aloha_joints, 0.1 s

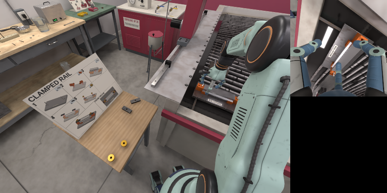R joints 33 28 89 4 56 8, 440 -299 988, -1 -2 -100, 74 -68 1, 86, tips 0 -56 147, 43 25 147, -41 24 147. Torso joints 269. Base. Head -12 52. Camera 47 194 1512, 60 -13 -79, -21 -98 0
[0.579, 0.489, 1.548, 0.061, 0.982, 0.137, 0.60, 0.000, -0.056, 0.147, 0.043, 0.025, 0.147, -0.041, 0.024, 0.147, 0.269, 0.000, 0.000, 0.000, -0.209, 0.907]

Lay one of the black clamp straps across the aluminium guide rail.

[0.496, 0.410, 1.676, 0.061, 0.931, 0.217, 0.48, 0.000, -0.048, 0.147, 0.033, 0.019, 0.139, -0.031, 0.018, 0.137, 0.269, 0.000, 0.000, 0.000, -0.209, 0.904]
